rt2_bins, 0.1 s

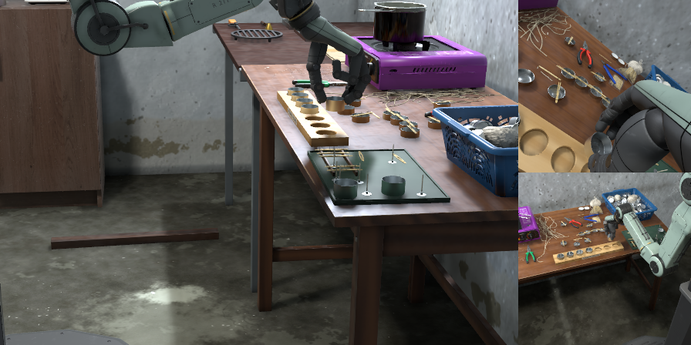R 621 39 88, 0 -1 -100, 100 -7 0, 32, tips 19 29 148, 31 81 150, 8 81 150, -13 50 73. Camera 128 -1586 480, 19 93 -31, 98 -20 1

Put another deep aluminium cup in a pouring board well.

0 125 144 127 128 128 128 216 128 128 128 128 128 128 128 128 128 128 128 128
